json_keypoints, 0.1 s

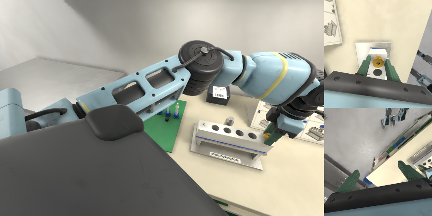R 349 -314 1305, 0 0 -100, 0 100 0, 110. L 582 13 1016, -1 0 -100, -95 -33 1, 40. Base. Head 48 43. Camera 116 62 1408, 49 55 -68, 75 -67 0
{"right": {"points": [348.7, -314.5, 1424.6, 348.7, -379.0, 1304.3, 348.8, -249.0, 1304.9]}, "left": {"points": [583.5, 12.4, 1135.8, 553.9, 3.2, 1016.0, 610.6, 22.7, 1015.5]}, "base": [0.0, 0.0, 0.000], "head": [0.842, 0.744]}

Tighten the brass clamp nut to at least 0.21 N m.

{"right": {"points": [348.9, -314.4, 1424.5, 348.8, -378.9, 1304.2, 348.9, -248.9, 1304.7]}, "left": {"points": [583.5, 12.6, 1135.5, 565.4, 7.3, 1015.6, 599.4, 19.1, 1015.3]}, "base": [-0.1, 0.0, 0.000], "head": [0.841, 0.745]}
